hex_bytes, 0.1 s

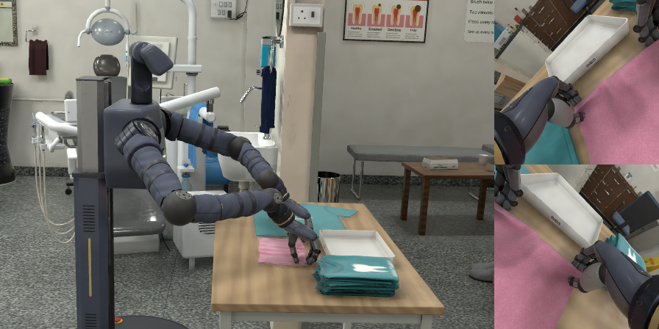R 194 688 1860, 3 100 1, 99 -4 14, 20, tips 15 29 125, 21 65 125, 4 63 125, -13 64 122, -28 66 109. L 195 689 2062, 3 100 -1, -99 3 11, 20, tips 15 -30 124, 21 -66 125, 4 -63 125, -12 -65 121, -28 -66 109. Base. Camera 705, 1 21 98, 100 -3 0

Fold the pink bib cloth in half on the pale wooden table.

800800800800800800E388008148018007F28038007F37FF8007ED8007FF7ED800800800800800800800E3680080080080081180280080C80080080F80080081A800800800800
